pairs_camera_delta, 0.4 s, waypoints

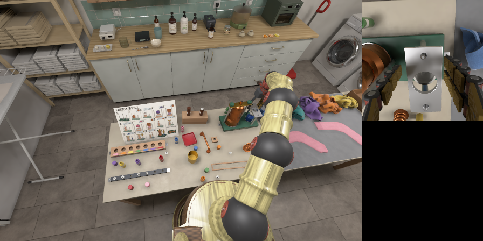R 552 -108 1156, 0 54 84, 99 -13 8, 72. Base. Camera 1895, 0 -53 -85

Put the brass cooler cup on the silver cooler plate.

position x=+3 y=-6 z=-46 | base forward=+0 left=+0 turn_left=+0.0
